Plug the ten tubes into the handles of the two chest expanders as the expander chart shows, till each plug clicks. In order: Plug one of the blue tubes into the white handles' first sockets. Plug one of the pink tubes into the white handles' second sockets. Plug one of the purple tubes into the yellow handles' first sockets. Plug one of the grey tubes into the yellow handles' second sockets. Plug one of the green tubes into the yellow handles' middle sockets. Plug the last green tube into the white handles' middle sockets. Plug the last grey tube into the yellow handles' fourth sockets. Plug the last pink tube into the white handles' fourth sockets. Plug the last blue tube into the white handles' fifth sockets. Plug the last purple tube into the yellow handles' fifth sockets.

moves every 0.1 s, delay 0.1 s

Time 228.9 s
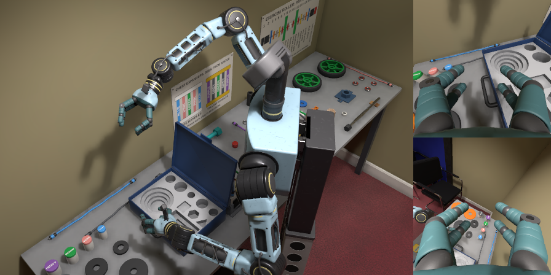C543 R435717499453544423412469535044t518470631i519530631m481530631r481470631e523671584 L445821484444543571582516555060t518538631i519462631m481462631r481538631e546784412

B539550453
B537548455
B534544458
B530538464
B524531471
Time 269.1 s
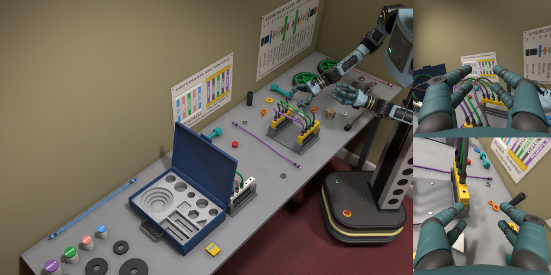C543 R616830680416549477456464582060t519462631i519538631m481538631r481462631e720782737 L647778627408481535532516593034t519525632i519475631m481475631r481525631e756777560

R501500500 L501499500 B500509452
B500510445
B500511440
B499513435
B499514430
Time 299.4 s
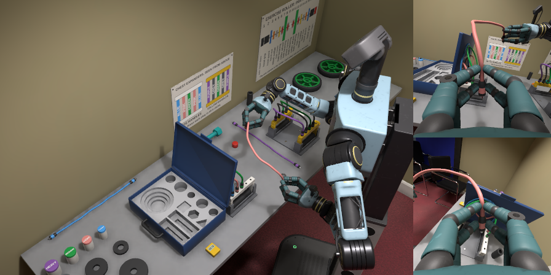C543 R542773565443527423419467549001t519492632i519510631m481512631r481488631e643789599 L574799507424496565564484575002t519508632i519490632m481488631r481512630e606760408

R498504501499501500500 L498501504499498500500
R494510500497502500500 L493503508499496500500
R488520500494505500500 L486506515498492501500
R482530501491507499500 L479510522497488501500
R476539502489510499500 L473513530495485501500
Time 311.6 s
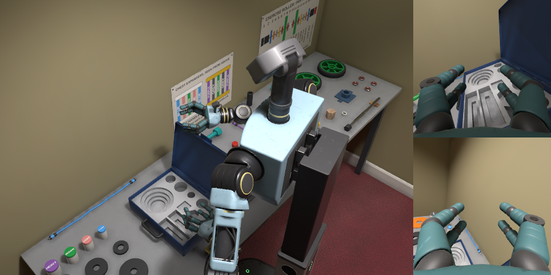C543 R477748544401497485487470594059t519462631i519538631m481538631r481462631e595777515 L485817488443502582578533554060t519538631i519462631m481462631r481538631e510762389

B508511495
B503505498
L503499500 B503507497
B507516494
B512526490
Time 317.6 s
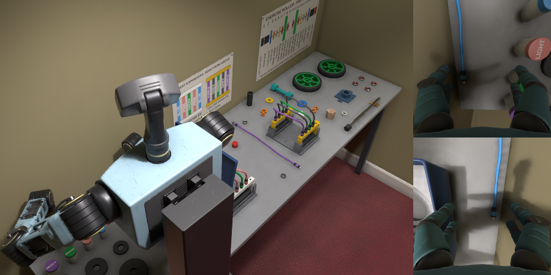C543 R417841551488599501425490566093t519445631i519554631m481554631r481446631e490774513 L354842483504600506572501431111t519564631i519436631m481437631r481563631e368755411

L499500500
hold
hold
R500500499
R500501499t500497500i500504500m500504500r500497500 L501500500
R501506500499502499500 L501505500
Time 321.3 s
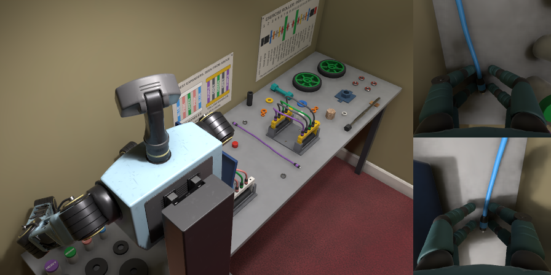C543 R417856552496600498429499570020t519482631i519518631m481518631r481482631e478768515 L353856484503600503572500431020t519518631i519481631m481482631r481518631e375760421

hold
Rt500505500i500495500 Lt500495500i500504500
Rt500505500i500495500m500495500r500505500 Lt500495500i500504500m500505500r500496500
Rt500505500i500495500m500495500r500505500 Lt500495500i500504500m500506500r500496500
Rt500505500i500495500m500495500 Lt500495500i500504500r500501500
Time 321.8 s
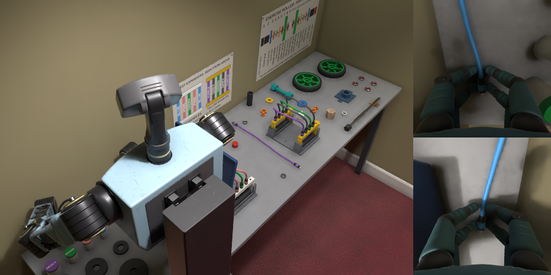C543 R417856552497600498429499570009t519488631i519513631m481513631r481483631e477767516 L353856484502600504572501431010t519512631i519485631m481485631r481514631e375760422

Rt500505500i500495500m500501500r500501500 Lt500495500i500504500m500501499r500501500
Rt500506500i500494500m500501500 Lt500495500i500505500m500500499
Rt500507499i500493499 Lt500494500i500506500
R501503500t500507497i500489496m500491497r500509498 Lt500493499i500507499
Rt500518490i500474485m500476488r500525489 Lt500492496i500511495m500509497r500492497
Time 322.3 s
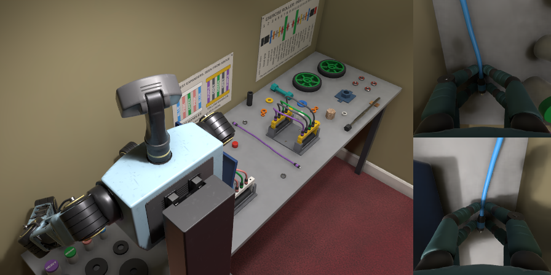C543 R417856552497600498429499570004t518491633i519511633m481513631r481483631e477767516 L353856484502600503572501431004t519507632i519487632m481485631r481515631e375760422

Rt500527483i500462473m500464476r500537478 Lt500482490i500527486m500525489r500476489
Rt500529481i500459469m500462473r500540474 Lt500473482i500539474m500536478r500465478
Ri500460470m500463473r500539475 Lt500471481i500541471m500538475r500463475
Lm500537475
hold
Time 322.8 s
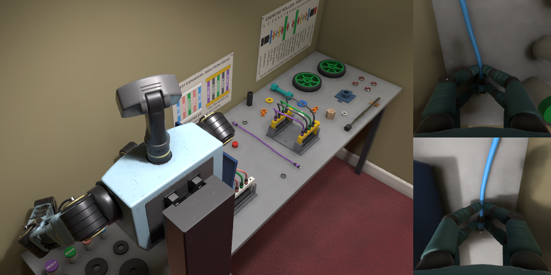C543 R417856552496600498429499570002t518492632i519509632m481509631r481485631e477768516 L353856484503600503572500431002t519506632i519488632m481488630r481512630e375760422

hold
R500500500500500500500 L500500500
hold
hold
hold
hold
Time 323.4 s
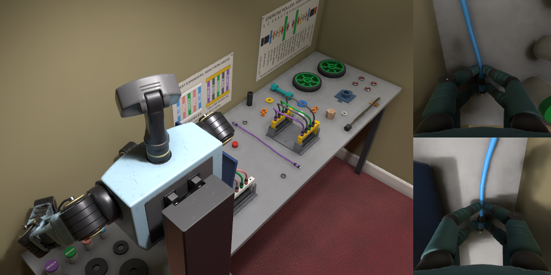C543 R417856552497600498429499570002t518492632i519509632m481509631r481485631e477768516 L353856484503600503572500431002t519506632i519489632m481488630r481512630e375760422

R501499499 L501499499
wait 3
Rr500538475 Li500539472r500464476
Rt500521487i500468479m500471482r500531483 Lt500479487i500532480m500529483r500471483
Rt500505495i500488492m500490494r500514494 Lt500496495i500513493m500512495r500488495
Rt500492499i500506499m500506500r500499500 Lt500510499i500496499m500496500r500504500
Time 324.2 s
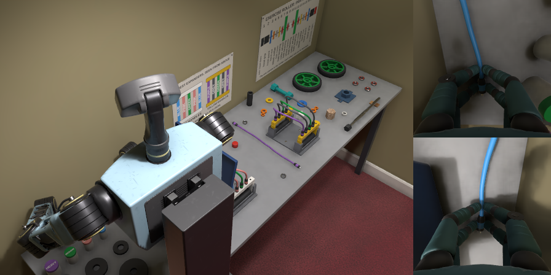C543 R417856552497600498429499570002t518491632i519509632m481509631r481485631e477768516 L353856484503600503572500431002t519507632i519488632m481488630r481512630e375760422

Rt500491499i500510499m500509500r500496500 Lt500512500i500492500m500494501r500506501
Rt500490500i500511500m500509500 Lt500511500i500491500m500493501r500506501
Rt500495500i500506500 Lt500505500i500494501m500494501r500505501
Rt500499500m500502500 Lt500501500i500498500m500495500
Lt500499500
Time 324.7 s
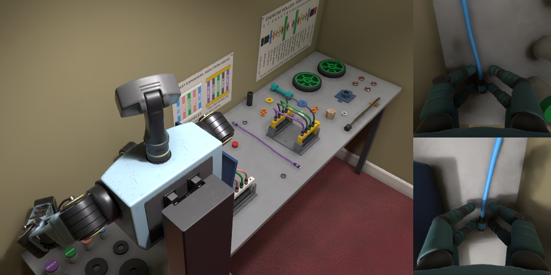C543 R417856552497600498429499570023t518480631i519519631m481519631r481482631e477768516 L353856484503600503572500431022t519520631i519481631m481482631r481518631e375760422

R501500499i500499500m500499500 L501500500
R501500498500500501500 L502500500m500501500
R500500497 L504500501m500502500r500501500
R500500497r500500501 L505500502
R500501498 L504501502m500502500
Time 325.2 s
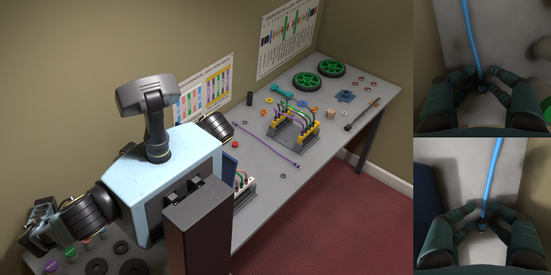C543 R417856551496600498429499570021t518481631i519518631m481519631r481482630e478768515 L353856484503600503572500431022t519519631i519481631m481480631r481519631e375760422

R500502499 L502502501
R500503500
hold
hold
Rt500503501i500496501m500496501r500503501 Lt500495500i500505500m500505500r500497500
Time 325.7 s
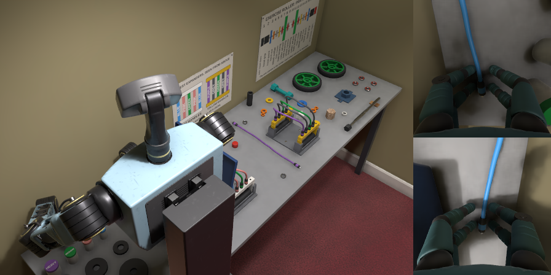C543 R417856551496600498429499570021t518481631i519518631m481519631r481482631e476767516 L354856485502600503572500431022t519519631i519481631m481481631r481519631e375760423

Rt500504500i500496500 Lr500496500
Rt500504500i500495500m500496500r500504500 L501502500t500495500i500505500m500505500
Rt500505500i500495500m500494500r500505500 Lt500495500i500505500m500505500r500495500
Rt500504500i500495500m500494500 Lt500495500i500505500m500505500
Rt500505500i500495500m500494500r500505500 Lt500495500i500505500m500505500r500496500
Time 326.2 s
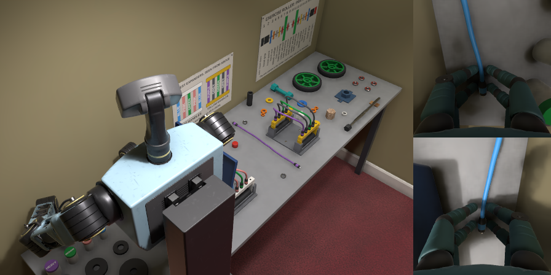C543 R417856551497600498429499570011t518486631i519513631m481515631r481482631e476767516 L354856485502600503572501431010t519513631i519486631m481484631r481516631e375760423

Rt500505500i500495500m500494500r500505500 Lt500495500i500505500m500505500r500495500
Rt500505500i500495500m500496500r500506500 Lt500494500i500506500m500501500r500501500
Rt500506500i500494500m500499500r500501500 Lt500493499i500507499r500501500
Rt500507499i500493499m500500499 Lt500494497i500508496m500507497r500494498
Rt500503499i500496498m500497499r500503499 Lt500483491i500524487m500523489r500477490
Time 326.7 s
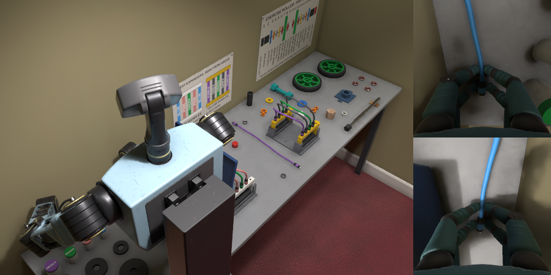C543 R416856551497600498429499570004t518490632i519510633m481511632r481482632e476767516 L354856485502600503572501431005t519509633i519488633m481485632r481515631e375760423

Rt500512494i500481491m500483493r500518494 Lt500475484i500537475m500535479r500465479
Rt500522487i500468480m500469482r500532484 Lt500471481i500541470m500538474r500461474
Rt501529481i500459468m500461471r500541474
Ri500459469m500462472
hold
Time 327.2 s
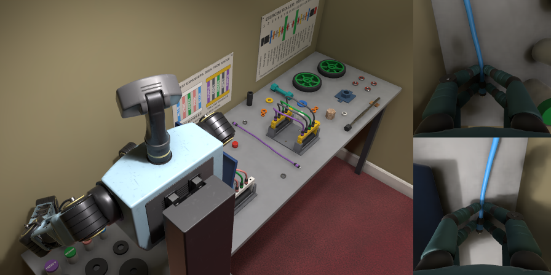C543 R416856551496600498429499570002t518491632i519509632m481508631r481484631e476767516 L354856484503600503572500431002t518508632i519490632m481489630r481513631e376760423

hold
R501498500 L500497500
R501491500 L500491500
R502479500 L500479499
R503468499500500501500 L502468497501500500500
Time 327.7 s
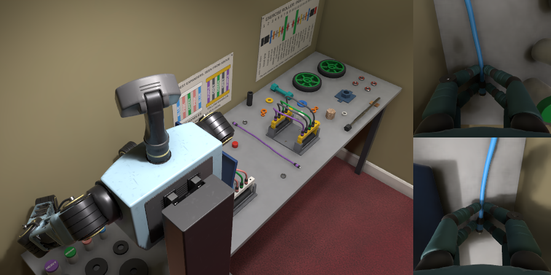C543 R416855552496600498429499570001t518491632i519509632m481508631r481484631e477768515 L354855485503600503572500431002t518508632i519490632m481489630r481513631e375760422

R503461496500501503500 L505462495504499499500
R502459495499502506500 L507462494508499498500
R499463492499503509500 L510468493513498497500
R498467490498504512500 L513474491517497496500
R497470488498505514500 L516479490520497495500
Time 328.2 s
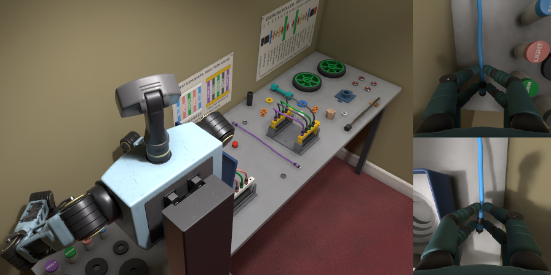C543 R416839550488599497431493572001t518491632i519509632m481508631r481484631e488773513 L356840483504599514573507432002t519508632i519490632m481489630r481513631e369756408

R497471487498505515500 L518480489521497495500
R497472487498506515500 L518481489522496495500
R496472487497506515500 L518481490522496495500
R496472487497506516500 L519482490523496495500
R496472488497505516500 L519481490523497495500
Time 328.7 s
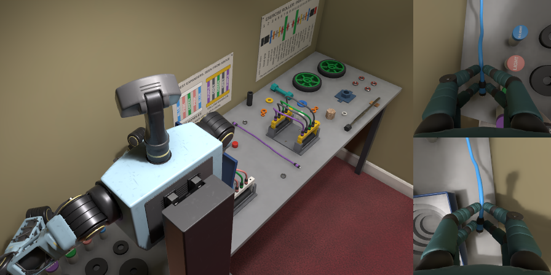C543 R414826544466594496440482578001t518492632i519509632m481508631r481484631e497778507 L363831480508589545578523442002t519508632i519490632m481489630r481513631e368752387

R496473487498505516500 L519481490523497495500
R496472487498505516500t500528482 L519481490523497495500t500472482
R496473487498506516500 L520482490523497495500
R496473487498505515500 L520482491522497495500
R497475488498505514500 L518484493519496495500e514500479
